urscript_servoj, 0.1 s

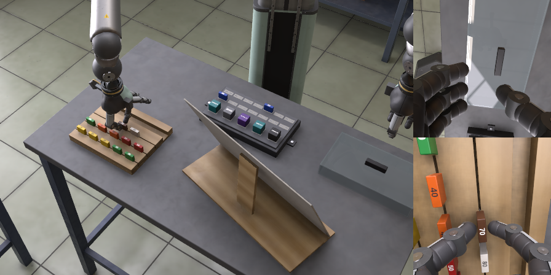R joints 85 54 -120 72 -60 10 -43, 516 -475 910, -7 2 -100, -89 46 8, 11, tips 0 -15 145, 23 102 129, 0 14 147, -23 102 129. L joints 104 33 -124 82 -70 17 -69, 588 277 1055, -6 3 -100, 89 -45 -7, 29, tips 0 24 145, 23 -23 147, 0 -23 147, -23 -23 147. Torso joints 892. Base. Camera 1553 -99 2075, -65 -8 -76, -11 99 -1
servoj([1.4814, 0.9488, -2.0906, 1.2506, -1.0470, 0.1721, -0.7507]) # right
rq_move(232) # right
set_thumb([0.000, -0.015, 0.145]) # right
set_index([0.023, 0.102, 0.129]) # right
set_middle([0.000, 0.014, 0.147]) # right
set_ring([-0.023, 0.102, 0.129]) # right
servoj([1.8238, 0.5802, -2.1582, 1.4320, -1.2214, 0.2903, -1.2119]) # left
rq_move(195) # left
set_thumb([0.000, 0.024, 0.145]) # left
set_index([0.023, -0.023, 0.147]) # left
set_middle([0.000, -0.023, 0.147]) # left
set_ring([-0.023, -0.023, 0.147]) # left
set_torso([0.892])
set_base([0.000, 0.000, 0.0000])

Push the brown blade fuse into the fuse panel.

servoj([1.4785, 0.9474, -2.0902, 1.2479, -1.0442, 0.1716, -0.7510]) # right
rq_move(247) # right
set_thumb([0.000, -0.012, 0.144]) # right
set_index([0.023, 0.102, 0.130]) # right
set_middle([0.000, 0.009, 0.146]) # right
set_ring([-0.023, 0.102, 0.130]) # right
set_thumb([0.000, 0.025, 0.145]) # left
set_base([0.000, 0.000, 0.0003])
